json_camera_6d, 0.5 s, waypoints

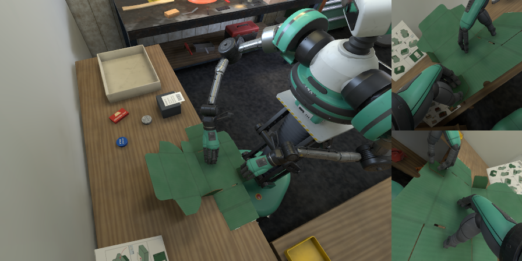R 77 106 960, -10 59 80, 19 81 -56, 96, tips 15 -12 123, 21 106 124, 4 106 126, -13 107 122, -28 104 102. L 242 186 905, -15 52 84, 95 -15 26, 17, tips 14 -31 124, 21 -63 126, 4 -62 125, -12 -63 122, -28 -65 109. Base. Camera 867, 3 -56 -83
{"right": {"position": [0.077, 0.106, 0.960], "rotation": [0.977, -0.097, 0.192, 0.190, 0.805, -0.562], "gripper": 0.096, "thumb": [0.015, -0.012, 0.123], "index": [0.021, 0.106, 0.124], "middle": [0.004, 0.106, 0.126], "ring": [-0.013, 0.107, 0.122], "little": [-0.028, 0.104, 0.102]}, "left": {"position": [0.242, 0.186, 0.905], "rotation": [-0.262, -0.841, 0.473, 0.954, -0.151, 0.260], "gripper": 0.017, "thumb": [0.014, -0.031, 0.124], "index": [0.021, -0.063, 0.126], "middle": [0.004, -0.062, 0.125], "ring": [-0.012, -0.063, 0.122], "little": [-0.028, -0.065, 0.109]}, "base": [0.000, 0.000, 0.000]}

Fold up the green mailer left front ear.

{"right": {"position": [0.077, 0.113, 0.976], "rotation": [0.978, -0.108, 0.176, 0.184, 0.844, -0.503], "gripper": 0.096, "thumb": [0.015, -0.012, 0.123], "index": [0.021, 0.106, 0.124], "middle": [0.001, 0.110, 0.127], "ring": [-0.013, 0.107, 0.122], "little": [-0.028, 0.104, 0.102]}, "left": {"position": [0.246, 0.184, 0.907], "rotation": [-0.264, -0.848, 0.459, 0.953, -0.157, 0.258], "gripper": 0.017, "thumb": [0.015, -0.031, 0.124], "index": [0.021, -0.062, 0.125], "middle": [0.004, -0.062, 0.126], "ring": [-0.012, -0.063, 0.122], "little": [-0.028, -0.065, 0.109]}, "base": [0.000, 0.000, 0.000]}
